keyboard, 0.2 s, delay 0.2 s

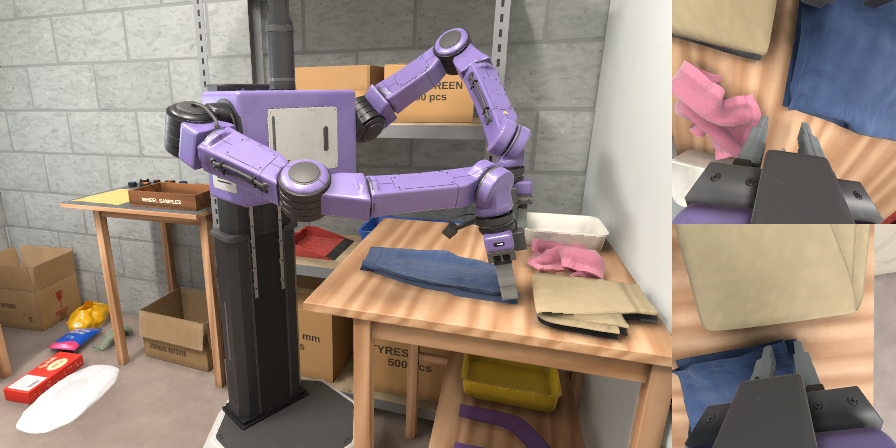R 329 369 816, 24 97 -7, -29 0 -96, 29. L 384 312 986, 8 100 -3, -95 9 29, 44. Base. Camera 393, 0 28 96, 100 1 0

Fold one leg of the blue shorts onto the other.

R> r1 x13
